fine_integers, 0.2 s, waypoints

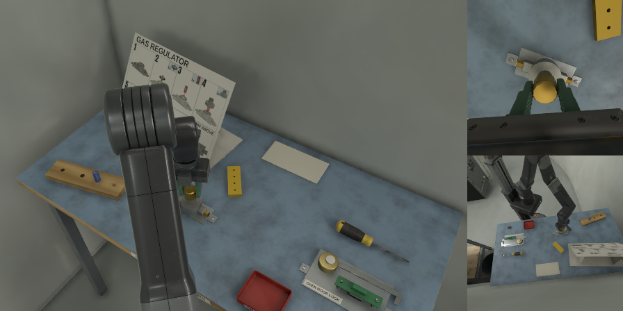R 534 -187 78, -1 0 -100, -53 -84 0, 36. Base. Camera -174 10 1010, 62 -29 -73, -42 -91 0
53396,-18750,7831,-30163,8743,98,3555,0,0,0

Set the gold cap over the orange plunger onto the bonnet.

53307,-18707,7556,-30167,8744,104,0,-4,-4,0
